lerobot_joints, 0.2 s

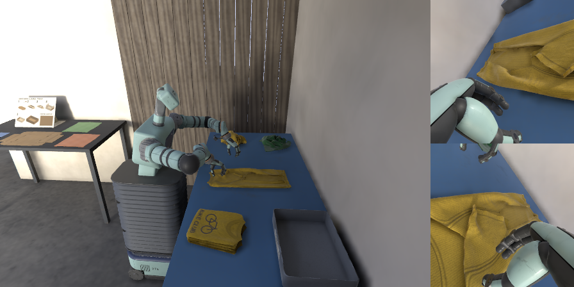R joints 98 64 -87 138 71 -82 110, 436 -89 70, 0 0 -100, 94 35 0, 35, tips 12 16 104, 18 63 105, 4 63 105. L joints 64 60 -44 122 81 -91 73, 517 141 84, 1 0 -100, -91 41 -1, 33, tips 13 -17 104, 18 -62 105, 3 -63 105. Torso joints 165. Base. Camera 566 -1331 848, -10 90 -42, 99 10 -2
{"right_j1.pos": 97.8, "right_j2.pos": 63.6, "right_j3.pos": -87.1, "right_j4.pos": 137.8, "right_j5.pos": 70.6, "right_j6.pos": -81.9, "right_j7.pos": 110.3, "right_grip.pos": 43, "right_thumb_x.pos": 12.4, "right_thumb_y.pos": 15.9, "right_thumb_z.pos": 104.4, "right_index_x.pos": 17.7, "right_index_y.pos": 63.1, "right_index_z.pos": 105.5, "right_middle_x.pos": 3.6, "right_middle_y.pos": 63.1, "right_middle_z.pos": 105.3, "left_j1.pos": 64.1, "left_j2.pos": 60.3, "left_j3.pos": -43.7, "left_j4.pos": 122.2, "left_j5.pos": 80.5, "left_j6.pos": -90.8, "left_j7.pos": 72.9, "left_grip.pos": 41, "left_thumb_x.pos": 12.6, "left_thumb_y.pos": -16.5, "left_thumb_z.pos": 104.4, "left_index_x.pos": 17.7, "left_index_y.pos": -62.3, "left_index_z.pos": 105.3, "left_middle_x.pos": 3.3, "left_middle_y.pos": -62.8, "left_middle_z.pos": 105.5, "t1.pos": 164.6, "forward.pos": 0.0, "left.pos": 0.0, "turn_left.pos": 0.0}

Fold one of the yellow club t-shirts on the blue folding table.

{"right_j1.pos": 96.6, "right_j2.pos": 65.4, "right_j3.pos": -87.2, "right_j4.pos": 139.5, "right_j5.pos": 69.2, "right_j6.pos": -80.9, "right_j7.pos": 109.1, "right_grip.pos": 43, "right_thumb_x.pos": 12.6, "right_thumb_y.pos": 15.7, "right_thumb_z.pos": 104.4, "right_index_x.pos": 17.6, "right_index_y.pos": 62.8, "right_index_z.pos": 105.4, "right_middle_x.pos": 3.6, "right_middle_y.pos": 63.2, "right_middle_z.pos": 105.2, "left_j1.pos": 65.0, "left_j2.pos": 58.0, "left_j3.pos": -47.2, "left_j4.pos": 127.9, "left_j5.pos": 78.7, "left_j6.pos": -96.0, "left_j7.pos": 83.3, "left_grip.pos": 42, "left_thumb_x.pos": 12.7, "left_thumb_y.pos": -16.3, "left_thumb_z.pos": 104.4, "left_index_x.pos": 17.7, "left_index_y.pos": -62.3, "left_index_z.pos": 105.3, "left_middle_x.pos": 3.3, "left_middle_y.pos": -62.9, "left_middle_z.pos": 105.4, "t1.pos": 164.5, "forward.pos": 0.2, "left.pos": -0.2, "turn_left.pos": 0.0}
